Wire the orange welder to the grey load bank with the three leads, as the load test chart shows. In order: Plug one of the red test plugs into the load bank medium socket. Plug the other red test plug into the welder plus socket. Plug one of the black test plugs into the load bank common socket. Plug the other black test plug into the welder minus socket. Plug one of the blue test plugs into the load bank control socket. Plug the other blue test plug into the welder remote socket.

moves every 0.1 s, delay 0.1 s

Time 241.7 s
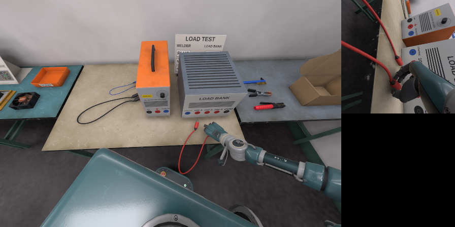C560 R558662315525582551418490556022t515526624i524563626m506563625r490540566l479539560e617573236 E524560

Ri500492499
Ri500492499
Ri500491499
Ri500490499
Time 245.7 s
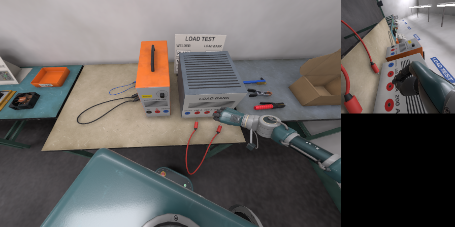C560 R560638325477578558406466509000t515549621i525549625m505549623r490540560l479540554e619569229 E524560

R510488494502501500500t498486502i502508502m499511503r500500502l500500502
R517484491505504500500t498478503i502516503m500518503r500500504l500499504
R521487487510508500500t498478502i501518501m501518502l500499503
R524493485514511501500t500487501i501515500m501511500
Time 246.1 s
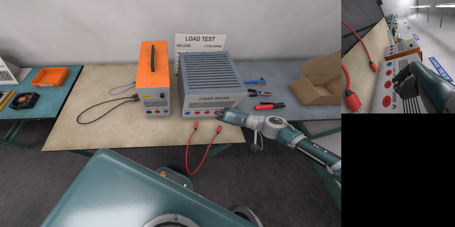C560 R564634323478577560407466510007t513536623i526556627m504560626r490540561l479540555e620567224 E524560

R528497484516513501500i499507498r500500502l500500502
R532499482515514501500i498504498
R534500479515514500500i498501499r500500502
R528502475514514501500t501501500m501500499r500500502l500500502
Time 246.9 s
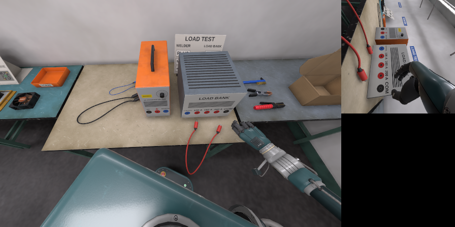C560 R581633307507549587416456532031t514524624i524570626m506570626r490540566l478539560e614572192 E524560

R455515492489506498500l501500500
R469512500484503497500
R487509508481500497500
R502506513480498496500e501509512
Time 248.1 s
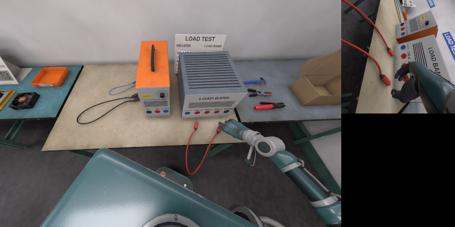C560 R576649313516584552413487548030t515524624i524569625m506569626r490540566l479539560e610588203 E524560

hold
hold
R499499500
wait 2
R497501500
R496502501
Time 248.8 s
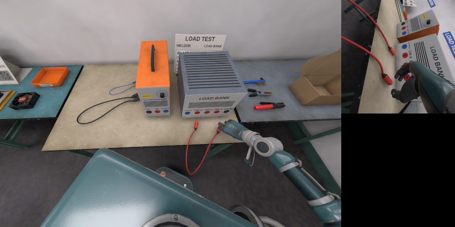C560 R576651313516584552413487548030t515524624i524569625m506569626r490540566l479539560e610589203 E524560

R494504502500500501500
R494503502
R494503502
R494503501501500500500
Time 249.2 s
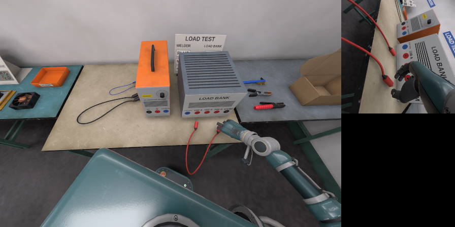C560 R574652314515584552414486548030t515524624i524569625m506569626r490540566l479539560e609591204 E524560

R494504501501500501500
R495504501
R495504502
R495504502
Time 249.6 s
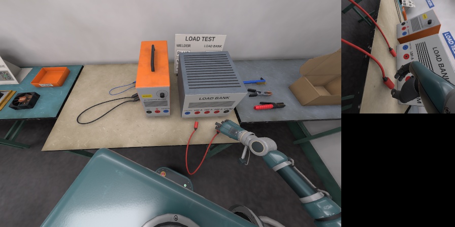C560 R572654315514584553414485548030t515524624i524569625m506569626r490540566l479539560e608593205 E524560

R494503502501500501500
R494504501
R496505500
R498505499
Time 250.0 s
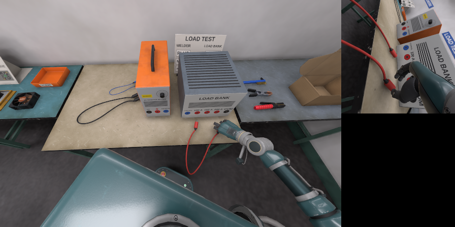C560 R571656316513584553414483548030t515524624i524569625m506569626r490540566l479539560e608594205 E524560

R499505499
R498506499
R498506500
R498506500
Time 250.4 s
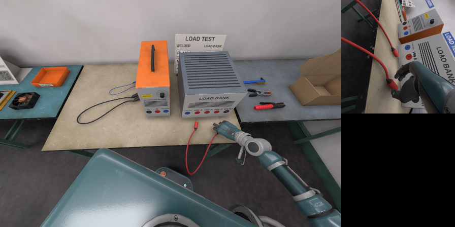C560 R571658316514584553414483548030t515524624i524569625m506569626r490540566l479539560e607595206 E524560

R499505500
R499505499
R499505499
R498506499
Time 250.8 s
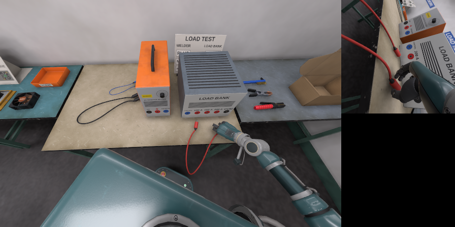C560 R571661316514584553414483548030t515524624i524569625m506569626r490540566l479539560e606596206 E524560

R498506500
R498506500
R499499500t502499500
hold
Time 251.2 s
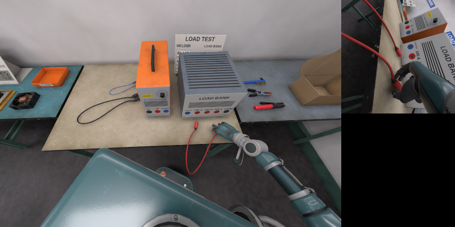C560 R571662316514583554414484548029t512526624i524569625m506569626r490540566l479539560e606597207 E524560

Rt504498501
R498499500
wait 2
R498501500t501505500i500496500m500495500
Rt501506500
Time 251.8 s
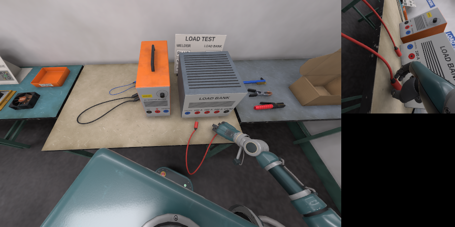C560 R571662316514584553414484548030t514524625i524569625m506569626r490540566l479539560e606597206 E524560

R498502500t501506500m500495500
R498502500t501506500i500496501m500494500
Rt501506500m500494500
R498502499t502501500i500495500m500500499
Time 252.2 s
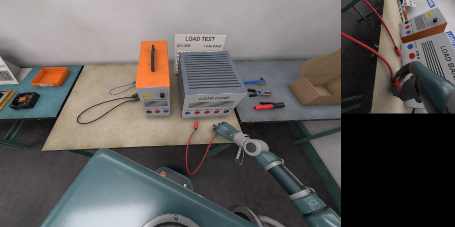C560 R571662316514583553414484548020t513529625i524565625m506564626r490540566l479539560e606597207 E524560

Rt502501499i500492499
Rt502505499i500497499m500497499
Rt503516496i499493498m500492498r500500499l500500499
R499503499t503526492i498489496m500487496r500500497l500500497
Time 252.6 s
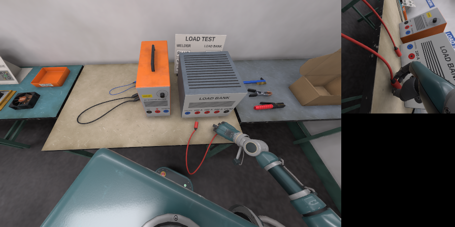C560 R571662316513583554414483548019t514529625i524562626m506563625r490540566l479539560e606597206 E524560

Rt504532487i498484494m499485493
Rr500500497l501500497
Rt504530488m499484493r500500497l501501497
R499496499
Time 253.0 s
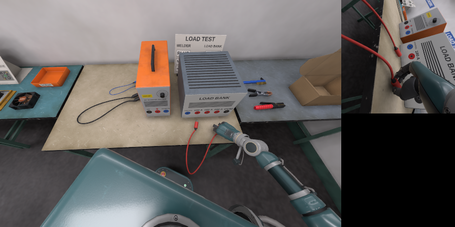C560 R571662316513583554414483548015t514532625i524562626m506562625r491540563l479539557e606597206 E524560

R498485499499499499500r500500497l500500498
R496473500499496499500r499500497l500500498
R493468501499490499500t503523492i497488496m499488495l500500498
R489472503499484499500r500501498l500501498
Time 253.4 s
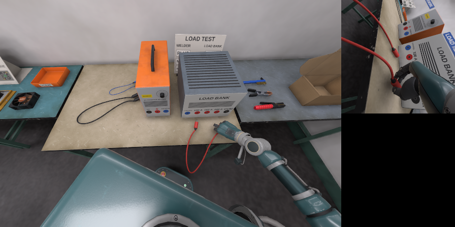C560 R570657316513584553413484546015t514532625i525561626m507562626r491540559l479540554e607595206 E524560

R484479506498481499500t503526490i497487495m499486494
R480479511499481499500t504529488i497485494m499485493r500501499l500501499
R478472517499481500500t504530488i497484494m499484493r499501499
R483466518500481500500l500501499
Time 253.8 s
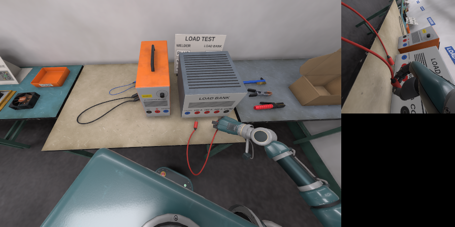C560 R565647318501584553404486525015t514532625i524562626m507562626r491541557l479541552e609593212 E524560

R493465515501481501500r500501499
R496476509501485501500
R491494504500491501500
R487507500500496500500r500502499
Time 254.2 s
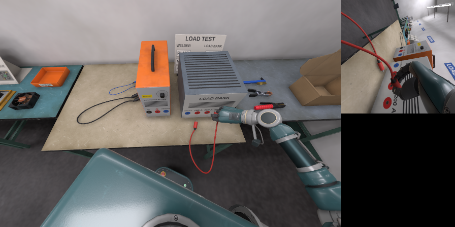C560 R561635324488584553401485500015t514532625i523562626m507562626r490542556l478542551e609593223 E524560

R491507499
R496503499
R498500500
hold
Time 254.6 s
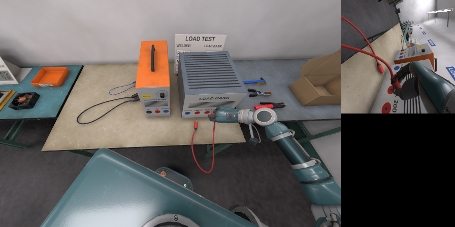C560 R557637324486584553401485497015t514532625i523562626m507562626r490543555l478542551e608595224 E524560

hold
hold
hold
hold
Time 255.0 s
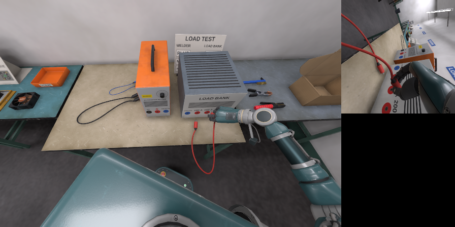C560 R557637325486584553401485497015t514532625i523562626m507562626r490543555l478542551e608595224 E524560

hold
R499501500
R497507501i498485495m498484492
R495514502
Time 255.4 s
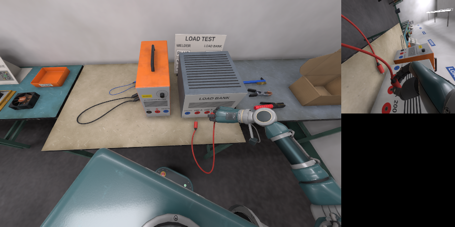C560 R557637325486584553401485497015t514532625i523562626m507562626r490543555l478542551e608595225 E524560

R493519503
R494520504
R494519504500501500500
R495517503
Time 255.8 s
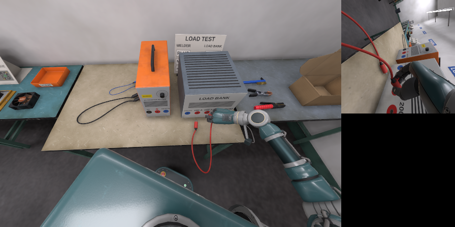C560 R555644326485584553401485497015t514532625i523562626m505561625r490543555l478542551e606599226 E524560

R496511502
hold
R499500500
Rt503530488i498485494
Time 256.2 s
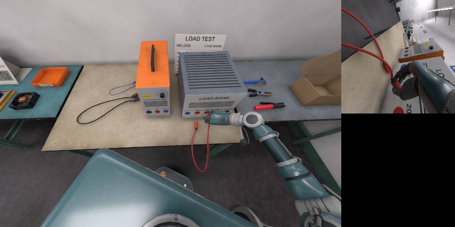C560 R554649327486584553401485498015t514532625i523562626m505561625r490543555l478542551e604601227 E524560

hold
hold
hold
hold
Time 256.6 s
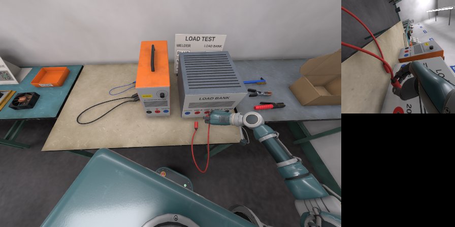C560 R554649327486584553401485498015t514532625i524561626m505561625r490543555l478542551e604601227 E524560

R498500500
R498500502500499500500
R498500503
R499499505500499500500e501498507
R498499505
R499499506
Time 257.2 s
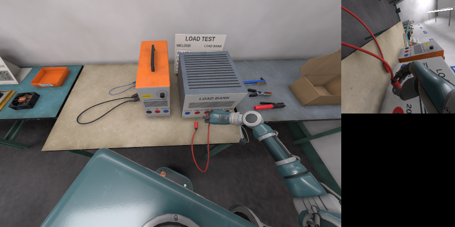C560 R554649328485584553401485496015t514532625i524561626m505561625r490543555l478542551e604601228 E524560

R498500505
R499499504t502530488
hold
hold
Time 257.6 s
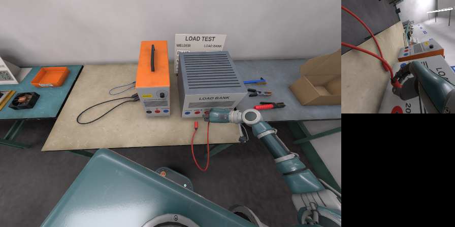C560 R554649331485584553401485496015t514531625i524561626m505561625r490543555l478542551e603601231 E524560

hold
hold
R499499505
R499499508t503539481i497480492m500480489r499500500
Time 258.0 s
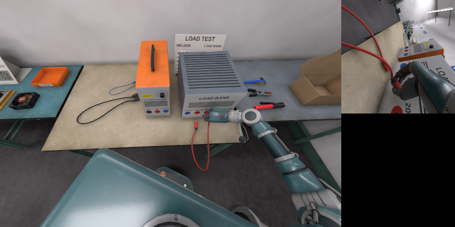C560 R554649331485584553401485496015t514531625i524561626m505561625r490543555l478542551e603601231 E524560

R500499511t503541479i496479491m500479488
R501498512m500479488
R502498515
R502498517
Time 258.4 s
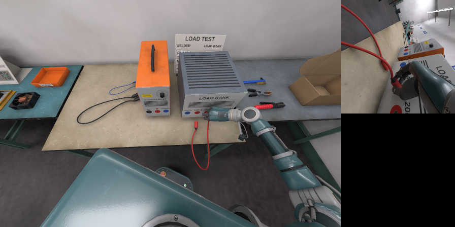C560 R554649333485584552401484496014t515532625i523562626m505561624r490543556l478542551e603601234 E524560

R502499513
R503500512t504541478i497477490m496480490
hold
R503500510
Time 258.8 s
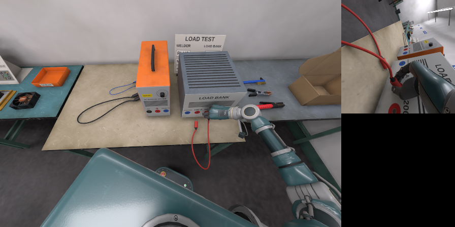C559 R555649335484584552401484496014t517533624i523563626m509562624r490543556l478542551e602602237 E524560

R500501506
R497501501
R497501497
R497501496
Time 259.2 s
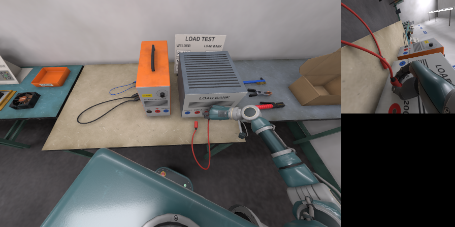C560 R555649334485584552401485496014t517533624i523563626m506562625r490543556l478542551e602602235 E524560

R497501496
hold
hold
Rt502522492i499488496m500489496
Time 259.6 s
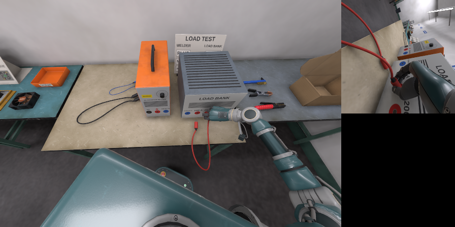C560 R554649333485583553401485496014t515533624i522563626m506562625r490543556l478542551e602601232 E524560

Rt501500500i501500500m500499500
Rt500499500i500501500m500501500
Rt500499500i500502500m500502500
Rt500500499i499503500m500503500
Rt501499499m500503500
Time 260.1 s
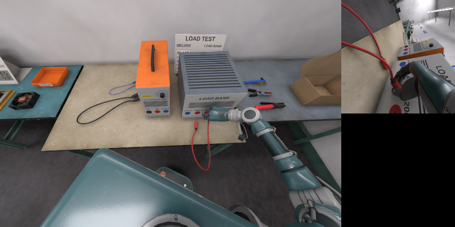C560 R554649332485583553401485496019t515529625i522564626m506563625r490543556l478542551e603601232 E524560

Rt501493499i500506500m500507500r500498504l500499503
Ri501504499m500505500
Rt500496500m500503500r500498507l501498506
Ri501500500r500500504
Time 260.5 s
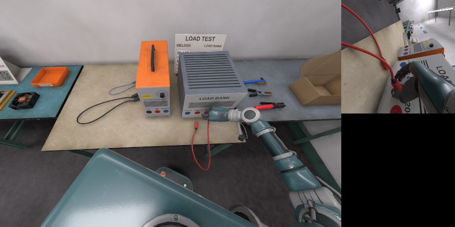C560 R554649332485584553401485496031t515523624i522569625m506569625r490541559l478541554e603602232 E524560

R499493498t500501500r500500504l500500503
R499483495i501500500l500500502
R493479488500503499500r500500502
R482487480499506499500r500500502
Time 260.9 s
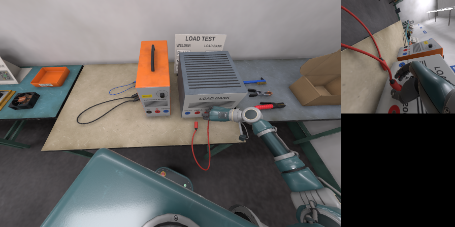C560 R554646331485584553401485496031t515523624i523569626m506570625r490541564l478540558e604600231 E524560

R472498476499509500500l501500501
R469506478500511501500r500499501
R475512484501510502500
R485518491e496505491
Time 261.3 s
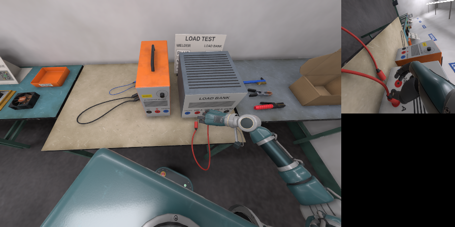C560 R544645323492584554402485510031t515524624i524570625m506570625r490541566l479540559e605600223 E524560

R493518496
R498511499
R499505499
hold
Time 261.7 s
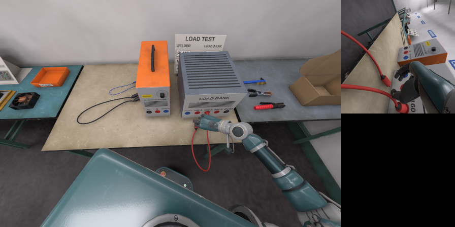C560 R542650321493584554402483512031t515524624i524570625m506570625r490540566l479540559e604602222 E524560

Rt500501501
hold
Rt501501501
hold
R497501500
R496503500
